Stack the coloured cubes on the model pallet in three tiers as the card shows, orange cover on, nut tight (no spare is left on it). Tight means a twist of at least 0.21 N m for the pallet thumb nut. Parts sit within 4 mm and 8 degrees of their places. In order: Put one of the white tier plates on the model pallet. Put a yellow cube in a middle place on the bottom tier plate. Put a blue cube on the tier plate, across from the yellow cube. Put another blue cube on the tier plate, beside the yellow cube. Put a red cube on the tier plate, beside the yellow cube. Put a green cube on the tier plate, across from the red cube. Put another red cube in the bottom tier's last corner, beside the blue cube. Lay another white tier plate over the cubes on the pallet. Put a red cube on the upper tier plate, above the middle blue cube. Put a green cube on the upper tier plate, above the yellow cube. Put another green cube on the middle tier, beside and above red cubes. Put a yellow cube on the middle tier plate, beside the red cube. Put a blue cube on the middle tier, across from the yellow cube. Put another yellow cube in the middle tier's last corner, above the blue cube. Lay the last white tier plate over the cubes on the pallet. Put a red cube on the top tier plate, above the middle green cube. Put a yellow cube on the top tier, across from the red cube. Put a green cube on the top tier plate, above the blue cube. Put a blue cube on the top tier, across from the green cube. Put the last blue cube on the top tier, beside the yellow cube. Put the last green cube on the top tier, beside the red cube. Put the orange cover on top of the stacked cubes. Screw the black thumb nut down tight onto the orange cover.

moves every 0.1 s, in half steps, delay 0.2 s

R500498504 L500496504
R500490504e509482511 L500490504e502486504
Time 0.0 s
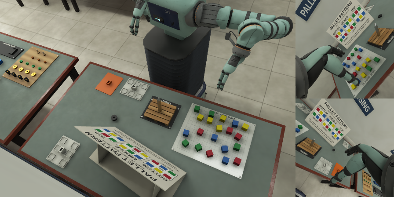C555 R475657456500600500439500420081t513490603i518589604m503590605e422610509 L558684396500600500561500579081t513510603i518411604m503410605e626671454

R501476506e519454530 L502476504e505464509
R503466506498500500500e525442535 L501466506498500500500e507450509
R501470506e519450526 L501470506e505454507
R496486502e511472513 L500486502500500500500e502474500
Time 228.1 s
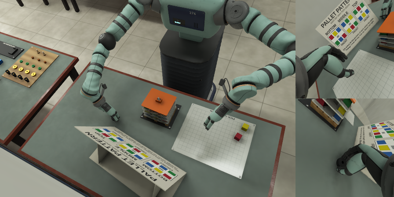C555 R427747393500600500575500434026t513521604i518560605m504558605e424691477 L541706359490599511572499569038t513486604i518435606m504435605e626665409

R502490504t503524491i500481494
R504474502t502521493i500483495m501493498
R512458503t502518495i500486497m501495499
R534440503t501514496i499489498m501496499
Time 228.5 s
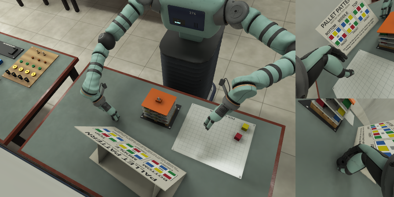C555 R428745393500600500575501434024t513523604i518560605m503558604e424691477 L541706359490599511572499569038t513486604i518435606m504435605e626665409

R556428502t501513497i499490498m500496499
R572424501t502513497
R580426500e493466491
R584430500t502513497m500497499e499464486
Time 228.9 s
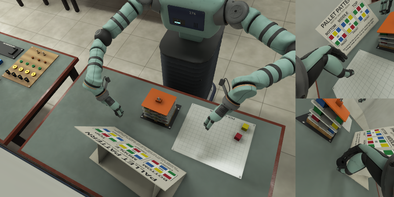C555 R437732393499600500575501434025t512522604i518560605m504558605e420687480 L541706359490599511572499569038t513486604i518435606m504435605e626665409

R586432501t501512497i499491498
R590434503
R592440505t501511497
R594448509
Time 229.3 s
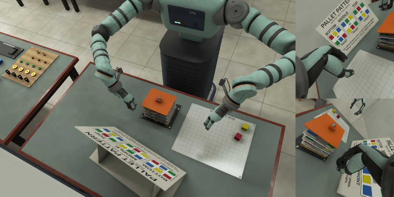C555 R456717393499600500575501434025t513521604i518560605m503558605e419679478 L541706359490599511572499569038t513486604i518435606m504435605e626665409

R593460513
R588480521t501514496i500490497
R576496526t502515496i500489497m500496499
R554506520t502516496i500488497
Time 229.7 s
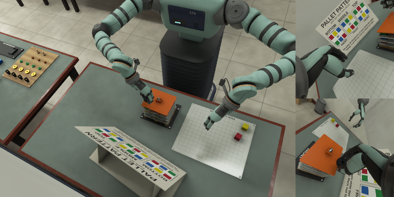C555 R477708395499600500575501434025t513521604i517560605m503558605e422673472 L541706359490599511572499569038t513486604i518435606m504435605e626665409

R537510514t502518495i499487497m500494499
R517506510
hold
Rt502516495i500488497m501496498
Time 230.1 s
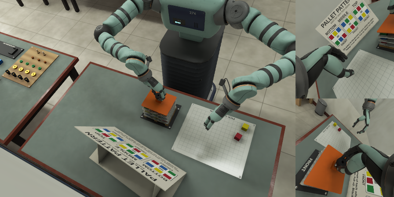C555 R488709398499600500575501434024t513522604i518559605m503558605e425674470 L541706359490599511572499569038t513486604i518435606m504435605e626665409

Rt501514496i500489497
Rt501512497i500491498m500497499
R496496502500498498500i499490498
R492496501502498496500t502514496
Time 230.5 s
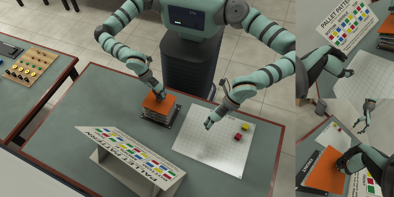C555 R488710398499600500575501434025t512521604i518559605m504558605e425674470 L541706359490599511572499569038t513486604i518435606m504435605e626665409

R494498501i499489497
R498500502
R500504502t501513497
R500506504
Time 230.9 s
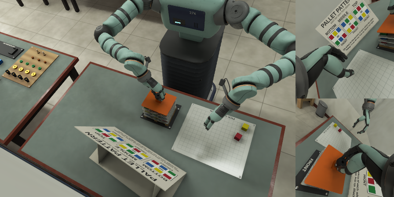C555 R487710398501600501576500434025t513522604i517559605m503558605e425674470 L541706359490599511572499569038t513486604i518435606m504435605e626665409

R500506504
R500506502
R500506502
R498504504500502500500
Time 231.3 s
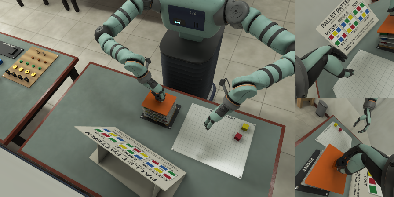C555 R487712398501600501576500434025t512521604i517559605m503558605e425675470 L541706359490599511572499569038t513486604i518435606m504435605e626665409

R498500504500514500500
R498496504500526500500
R498498504498532500500
R498498504498536500500
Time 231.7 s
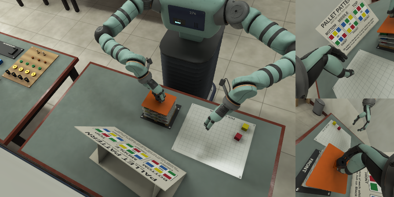C555 R487713398501600502570500429025t512521604i518559605m503558605e425676470 L541706359490599511572499569038t513486604i518435606m504435605e626665409

R498496504500538500500t502513497i500491498
R500496502500538500500
R500498502500536500500
R500496504500532500500
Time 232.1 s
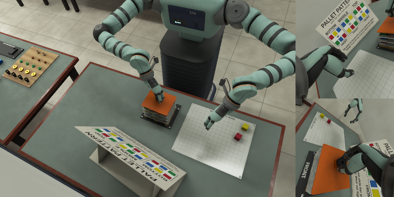C555 R487713398502600501548500412025t512521604i518559605m503558605e423674471 L541706359490599511572499569038t513486604i518435606m504435605e626665409

R500496504500520500500
hold
Rt501511497m501498499
hold
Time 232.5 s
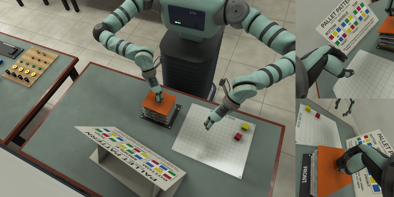C555 R487713398502600500530500405025t512521604i518559605m503558605e424672470 L541706359490599511572499569038t513486604i518435606m504435605e626665409

Rt501508498i499493498
Rt500503500i500498500m500499500
Rt500499500i500501500m499500500
Rt500499500i500501500m499501500
R500498502t500498500i500502500m500502500
R503498494500500502500t500498500i500502500m500503500
R507498489500500504500t500494500i500505500m500506500
R521498488498494504500t501493500i500505500m500506500
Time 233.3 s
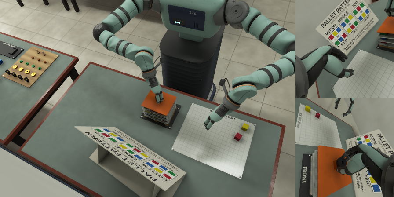C555 R487713398501600501530500405030t512518605i518561605m503560605e424672470 L541706359490599511572499569038t513486604i518435606m504435605e626665409

R531498487498488502500t502495499
R532498483500484500500
R526496481500484498500t503505500
R511496475498484500500t501509500i499500500
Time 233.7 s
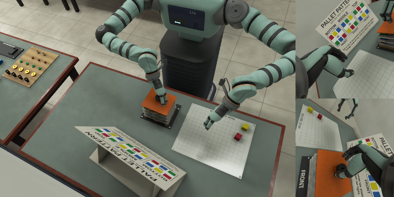C555 R492713395499600500536500407049t512504604i518566605m503566605e428672466 L541706360490599511572499569038t513486604i518435606m504435605e626665409

R497498474498484500500t499510500
R484498478498484500500t495510500
R471498485500484500500t492509500
R466500497500484500500t490503500
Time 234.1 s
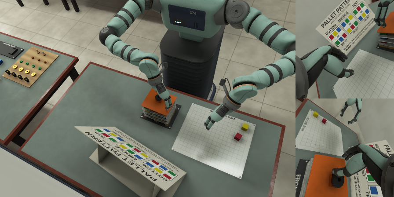C555 R495713390500600500547500412044t521510604i518567605m503566605e432673463 L542706359490599511572499569038t513486604i518435606m504435605e626665409

R469500511498484500500t490498500
R477498526498484500500t492494500
R487498533500484500500t495492500
R503496534500484500500t499493501
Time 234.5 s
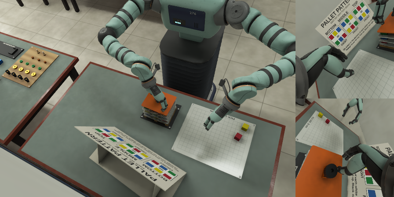C555 R489713389500600500557500418035t511519604i517567605m503566605e430674465 L541706359490599511572499569038t513486604i518435606m504435605e626665408

R515498534500484500500t502494501
R525498527500484500500t505495501
R532498517502484500500t508498501
R534498505502486500500t510502501
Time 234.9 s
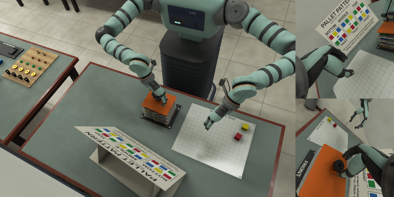C555 R490713396499600499567500426044t504510604i517567605m503566605e426675468 L541706359490599511572499569038t513486604i518435606m504435605e626665409

R533498493500486498500t509507501
R524498482500484498500t506511500
R511498475500484500500t502513500
R497498474498484500500t497512499
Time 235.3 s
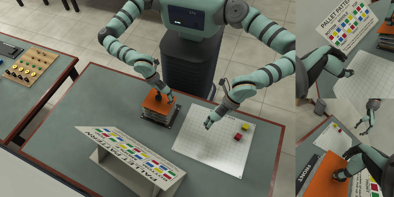C555 R496713396500600500575500434051t516503605i517567605m503566605e430676466 L541706360490599511572499569038t513486604i518435606m504435605e626665409

R484498476498484500500t494509499
R473498485500484500500t492503500
R468500497500484500500t491498500
R471500513498486500500t492494501
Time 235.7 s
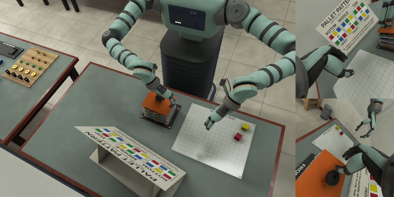C555 R496713391500600500583500444034t519520603i517567605m503566605e434676462 L542706359490599511572499569038t513486604i518435606m504435605e626665409

R475498526498486500500t494490501
R485498533500484500500t498488502
R498500538500484500500t501487501
R512498535500484500500t506490501
